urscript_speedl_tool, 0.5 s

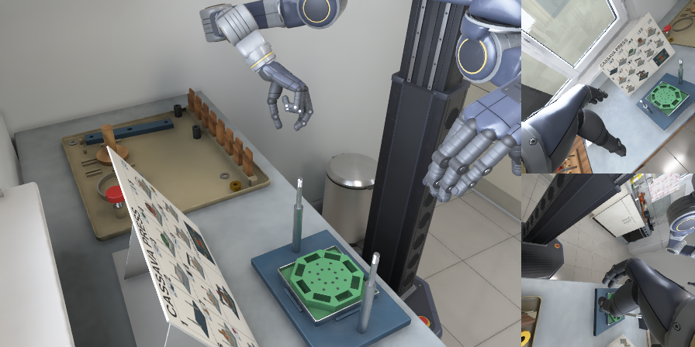R 59 521 905, -3 93 -37, 100 0 -6, 25, tips 15 26 124, 24 67 125, 6 66 126, -10 40 66, -21 39 60. L 261 333 456, 0 100 0, 97 0 23, 96, tips 15 12 123, 21 -106 124, 4 -106 125, -13 -107 122, -28 -104 102. Base. Camera 725, 0 59 81, 100 1 0

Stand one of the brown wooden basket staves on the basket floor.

speedl(in_tool([0.141, -0.175, 0.077, -0.41, -0.20, -0.88]), a=5) # right
rq_move(187) # right
set_thumb([0.000, 0.000, 0.000]) # right
set_index([0.000, 0.000, 0.000]) # right
set_middle([0.000, 0.000, 0.000]) # right
set_ring([0.000, 0.000, 0.000]) # right
set_little([0.000, 0.000, 0.000]) # right
speedl(in_tool([0.000, -0.001, 0.000, 0.00, 0.00, 0.00]), a=5) # left
rq_move(0) # left
set_thumb([0.000, 0.000, 0.000]) # left
set_index([0.000, 0.000, 0.000]) # left
set_middle([0.000, 0.000, 0.000]) # left
set_ring([0.000, 0.000, 0.000]) # left
set_little([0.000, 0.000, 0.000]) # left
set_base([0.000, 0.000, 0.000])
